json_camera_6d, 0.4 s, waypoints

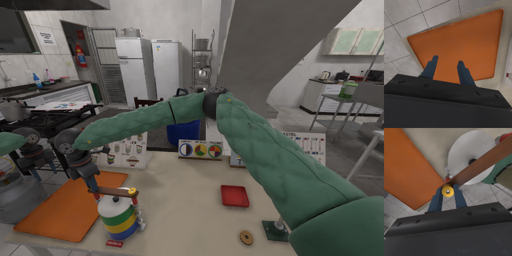R -394 229 571, -1 89 46, 85 25 -46, 27. L -706 228 705, 0 89 45, 59 -36 73, 48. Base. Camera 710, 1 -89 -45
{"right": {"position": [-0.394, 0.229, 0.571], "rotation": [0.525, -0.387, 0.758, 0.851, 0.248, -0.463], "gripper": 0.027}, "left": {"position": [-0.706, 0.228, 0.705], "rotation": [-0.811, -0.267, 0.521, 0.585, -0.363, 0.725], "gripper": 0.048}, "base": [0.000, 0.000, 0.000]}

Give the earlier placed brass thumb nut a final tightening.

{"right": {"position": [-0.393, 0.230, 0.571], "rotation": [0.522, -0.388, 0.759, 0.853, 0.240, -0.464], "gripper": 0.000}, "left": {"position": [-0.706, 0.228, 0.705], "rotation": [-0.811, -0.267, 0.521, 0.585, -0.363, 0.725], "gripper": 0.048}, "base": [0.000, 0.000, 0.000]}
